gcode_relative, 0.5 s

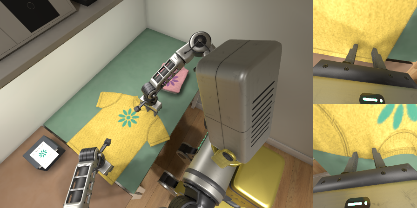R 416 -90 797, 0 0 -100, 100 -1 0, 40. L 420 270 796, 0 0 -100, -100 1 0, 40. Base. Camera 137 228 1595, 31 -41 -86, -81 -58 -2

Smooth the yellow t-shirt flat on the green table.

T1 G91 G1 X-0.1 Y-0.3 Z-3.2
T2 G91 G1 X0.1 Y-0.4 Z-2.2
